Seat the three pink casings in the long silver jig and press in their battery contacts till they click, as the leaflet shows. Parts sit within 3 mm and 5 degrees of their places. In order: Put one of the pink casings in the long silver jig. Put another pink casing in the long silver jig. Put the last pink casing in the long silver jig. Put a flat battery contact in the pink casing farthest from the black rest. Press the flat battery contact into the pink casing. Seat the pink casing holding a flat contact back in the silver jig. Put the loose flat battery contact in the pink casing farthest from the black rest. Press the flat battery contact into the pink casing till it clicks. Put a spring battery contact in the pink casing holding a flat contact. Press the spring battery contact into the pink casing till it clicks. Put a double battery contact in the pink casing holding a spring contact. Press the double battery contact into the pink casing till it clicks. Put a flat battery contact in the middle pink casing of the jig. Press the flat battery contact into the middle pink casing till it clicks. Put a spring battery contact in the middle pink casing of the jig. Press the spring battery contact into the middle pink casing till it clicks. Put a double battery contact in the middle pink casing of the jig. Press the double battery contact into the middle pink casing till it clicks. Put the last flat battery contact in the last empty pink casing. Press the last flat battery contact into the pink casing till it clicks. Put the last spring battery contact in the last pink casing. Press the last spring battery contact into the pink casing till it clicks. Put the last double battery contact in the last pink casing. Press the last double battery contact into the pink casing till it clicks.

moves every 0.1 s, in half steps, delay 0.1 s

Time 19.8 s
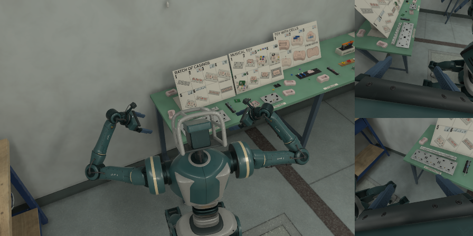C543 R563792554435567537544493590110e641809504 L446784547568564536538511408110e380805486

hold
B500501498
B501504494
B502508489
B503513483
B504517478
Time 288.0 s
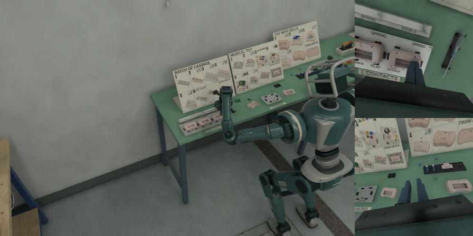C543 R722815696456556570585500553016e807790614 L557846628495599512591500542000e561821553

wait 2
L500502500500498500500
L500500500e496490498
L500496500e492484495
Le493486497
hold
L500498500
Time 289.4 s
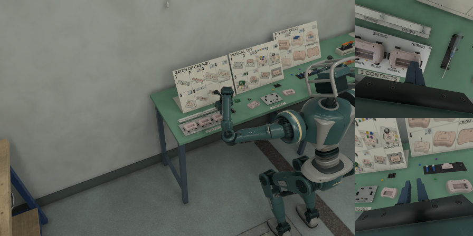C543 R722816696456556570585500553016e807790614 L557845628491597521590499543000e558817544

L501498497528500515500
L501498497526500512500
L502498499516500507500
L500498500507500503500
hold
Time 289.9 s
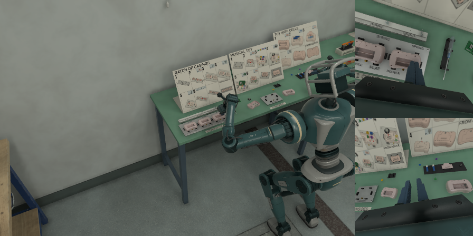C543 R722815696456556570585500553016e807790614 L558844627481590540590500543000e557815534

hold
L500500500510500505500
L500500500521500511500
L501500497526500512500
L501500497527500514500
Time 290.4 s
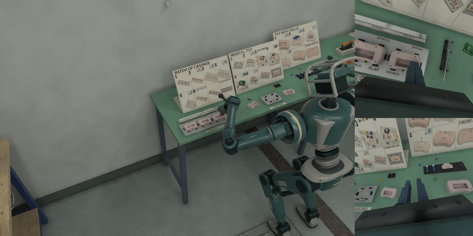C543 R722815696456556570585500553016e807790614 L557844627477584549590500543000e557812526

L502500496527500514500
L502498496525500513500
L502498499514500508500
hold
L500502500
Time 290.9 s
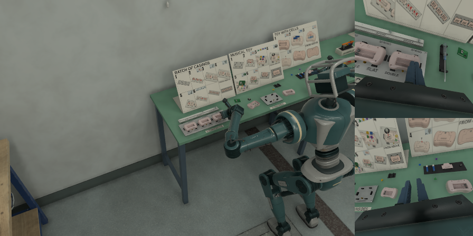C543 R722815696456556570585500553016e807790614 L558844626469570564590500544000e557807518

hold
hold
hold
L500500500499500498500
hold
hold
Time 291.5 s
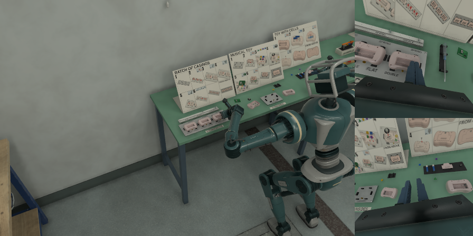C543 R722815696456556570585500553016e807790614 L558844626470571564590499544000e557807518

hold
hold
L502502499499500498500
hold
L500500500
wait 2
L500500500500500500522
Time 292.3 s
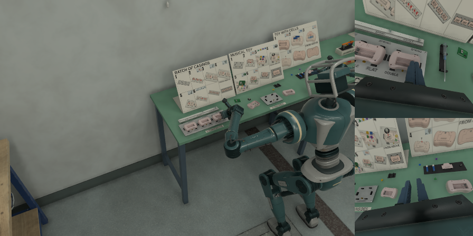C543 R722815696456556570585500553016e807790614 L558845626470571564590499544000e557807518

hold
hold
hold
hold
hold
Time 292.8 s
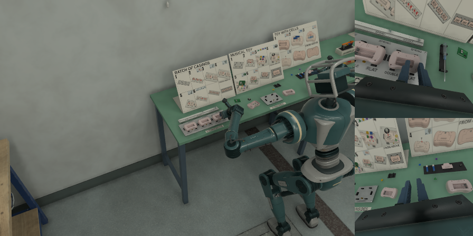C543 R722815696456556570585500553016e807790614 L558845626470571564590499544022e557807518

hold
L500498500
L502496503499500503500
L507496512497500507500
L508498514
L506498510
L505498504
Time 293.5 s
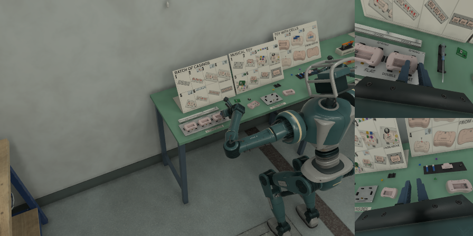C543 R722816696456556570585500553016e807790614 L559844628468571563590502543022e558811521

hold
hold
hold
L500504500
L500506500
L500506500
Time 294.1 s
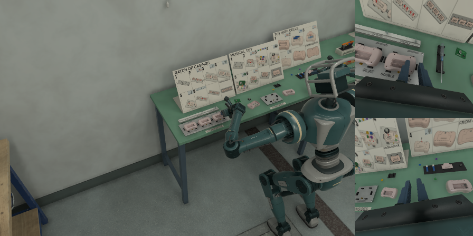C543 R722815696456556570585500553016e807790614 L560844629468571563590502544022e558812522

L500504500
hold
L500502500
hold
hold
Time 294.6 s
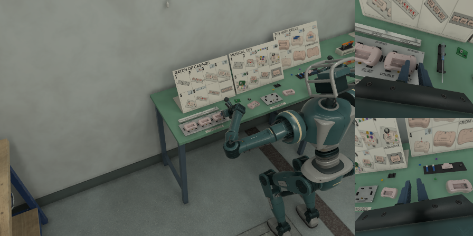C543 R722815696456556570585500553016e807790614 L560845629468571563590502544022e558812522

L502500499501502497500
L503500501503502493500
L501500502503500493500
L500504500
L503506501
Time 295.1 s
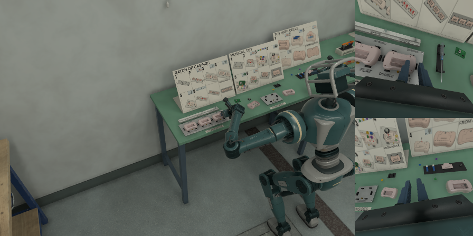C543 R722815696456556570585500553016e807790614 L560845629471571564590498543022e558811521

L503506501
hold
L503506501
hold
hold
L504510500
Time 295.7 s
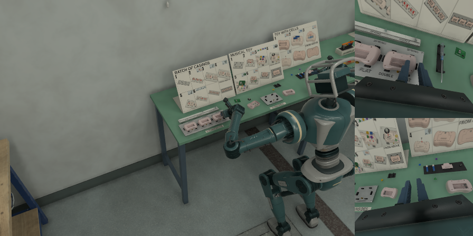C543 R722815696456556570585500553016e807790614 L560845629470571564590499543023e558811521

L506514501
L507520500
L507524500
L509528499
L509532499
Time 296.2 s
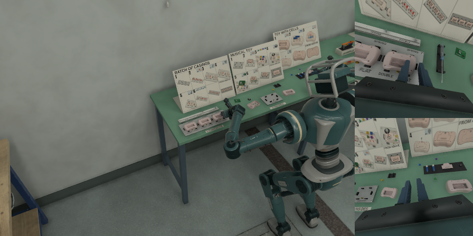C543 R722815696456556570585500553016e807790614 L560846629469569565590500544023e558811520

L511534498
L511536498
hold
hold
L503514498492502495500
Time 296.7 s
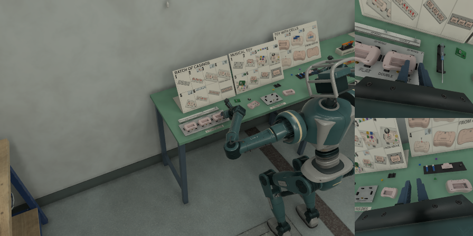C543 R722815696456556570585500553016e807790614 L560846629468568566590500544023e558811520

L499492498489500497500
L496470500493500497500
L489452505500500500500
L458468512506502501500
L427492522511502503500
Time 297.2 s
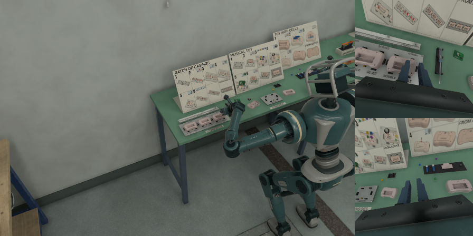C543 R722815696456556570585500553016e807790614 L556839630468570564590502543022e557810522

L411502527512502504500
L409504528512502504500
L409504528514504503500
L414506525514504503500
L434516520509502504500
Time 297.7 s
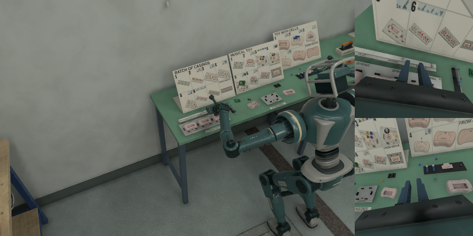C543 R722815696456556570585500553016e807790614 L532840637468561573591499541022e557812523

L457526515507500503500
L478526507
L494524501
hold
hold
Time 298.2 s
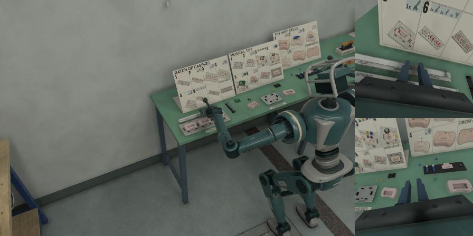C543 R722815696456556570585500553016e807790614 L526846639467558575591499540022e558815524

hold
L500504500
L500506500
L500506500
hold
hold
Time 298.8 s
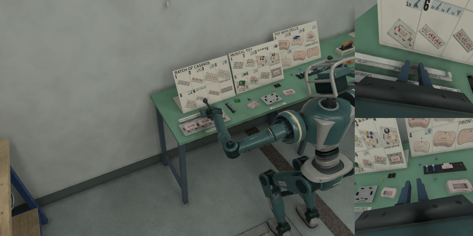C543 R722815696456556570585500553016e807790614 L526847639467558574591499541022e558815524

hold
L500496500
L500494500
hold
hold
hold
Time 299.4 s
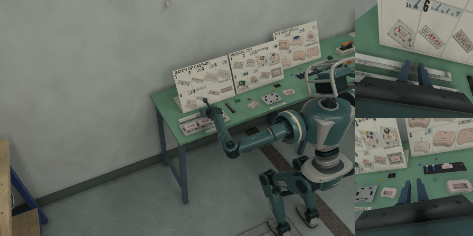C543 R722815696456556570585500553016e807790614 L526846639467558575591499541022e558815524

L500500500500500500478
hold
hold
hold
hold
hold
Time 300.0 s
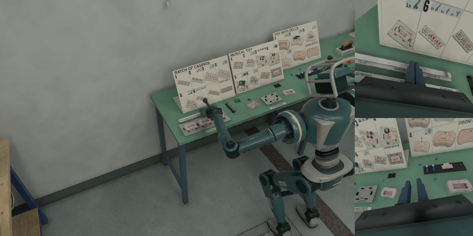C543 R722815696456556570585500553016e807790614 L526846639467558575591499541000e558815524

L502490499
L502470499e495480496
L519462493e495474489
L552472482501498502500
L578488475
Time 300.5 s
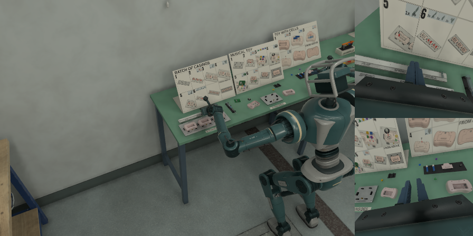C543 R722815696456556570585500553016e807789614 L529840638467558575591500541000e557810521

L588496471500498500500
L590502470499496498500
L585504473
L569508478500498500500
L544510484
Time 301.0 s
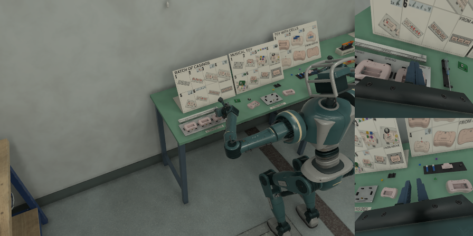C543 R722815696456556570585500553016e807789614 L552840630465558574590500543000e558805515

L522510493
L508506497
hold
hold
hold
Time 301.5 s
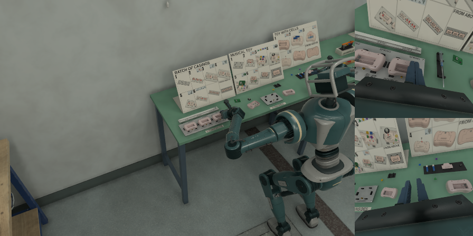C543 R722815696456556570585500553016e807789614 L557841628465558573590500544000e558805515

L500502500
L499502498500502500500
L500506500
L500506500
L500508500
L500506500
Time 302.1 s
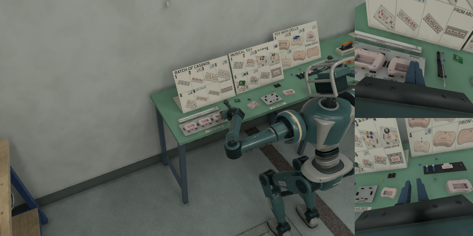C543 R722815696456556570585500553016e807789614 L557843628465558574590500543000e558805515

L503504501
L503504501
L501506502
L500508500
hold
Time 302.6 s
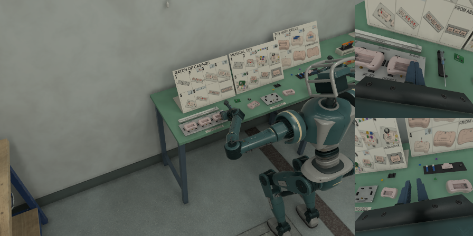C543 R722815696456556570585500553016e807789614 L557844628465558574590499543000e558806515

hold
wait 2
L500500500503500501500
hold
L501500502503500501500
hold
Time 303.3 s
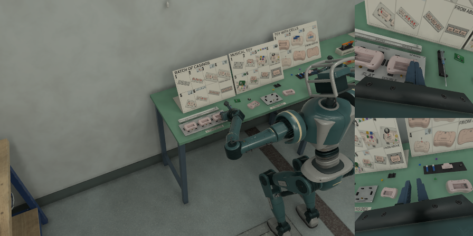C543 R722815696456556570585500553016e807789614 L557844628465556575590499543000e558806515

L500500500
hold
hold
L500500500500500500522
hold
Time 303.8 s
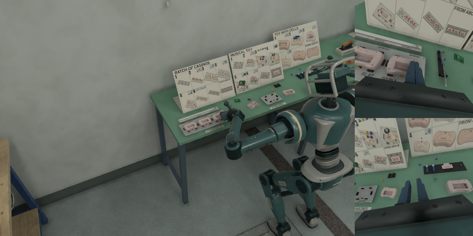C543 R722815696456556570585500553016e807789614 L557844628465556575590499543000e558806514

hold
hold
hold
hold
L499498503497500499500
L501496506487498498500
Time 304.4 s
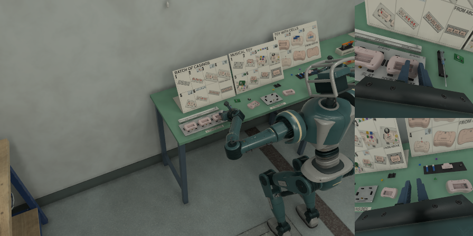C543 R722815696456556570585500553016e807789614 L557844628465556575590499543022e558806515

L506496510479498497500
L511500510477500493500
L509502506479500492500
L505502504487500494500
hold
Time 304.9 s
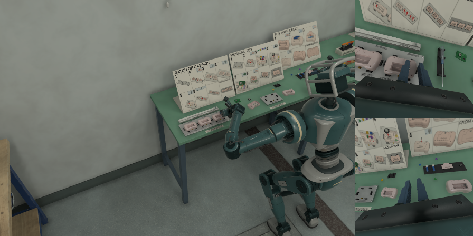C543 R722815696456556570585500553016e807789614 L559844631468570563590503543022e558815524

hold
L500498500500500500500
hold
L500500500
L500504500
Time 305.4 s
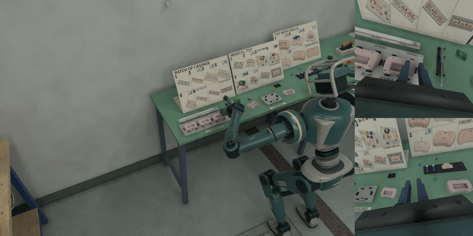C543 R722815696456556570585500553016e807789614 L559844631468571563590502543022e558815524

L499506498
L499506498
L500504500
hold
hold
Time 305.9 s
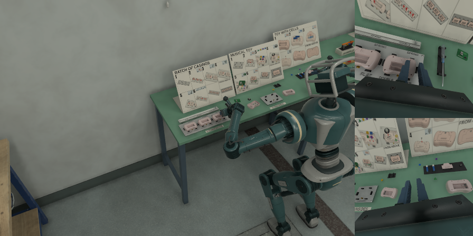C543 R722815696456556570585500553016e807789614 L559845631468571563590502543022e558815524

hold
L501500502503500493500
L503500501504500488500
L502502499504500491500
L503504501
L501506502
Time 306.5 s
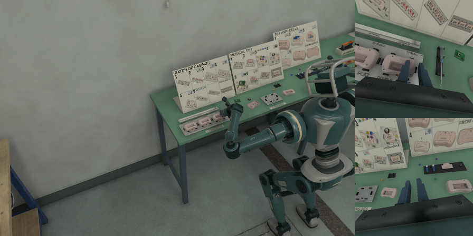C543 R722815696456556570585500553016e807789614 L559845631472571564590496543022e558814522

L504506502
L503508501
hold
hold
hold
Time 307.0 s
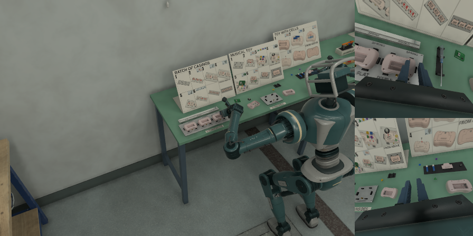C543 R722815696456556570585500553016e807789614 L559845631472571565590496543023e558814522

L504510502
L506514501
L506520501
L507524500
L507528500
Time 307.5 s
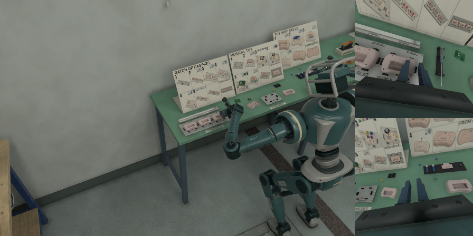C543 R722815696456556570585500553016e807789614 L559845631471570565590497544023e558814522

L510532501
L510532501
L510534501
L510536501
hold
